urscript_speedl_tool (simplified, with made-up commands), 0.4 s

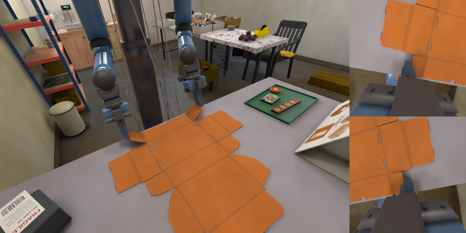R -232 441 468, 17 93 -33, -88 0 -47, 0. L 81 441 649, 20 93 -32, -85 0 -53, 0. Base. Camera 495, -5 61 79, 100 9 0

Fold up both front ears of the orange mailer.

right: speedl(in_tool([0.017, -0.094, -0.033, 0.00, 0.00, 0.00]), a=5)
right: rq_move(255)
left: speedl(in_tool([0.018, 0.094, -0.035, 0.00, 0.00, 0.00]), a=5)
left: rq_move(255)
set_base([0.000, 0.000, 0.000])
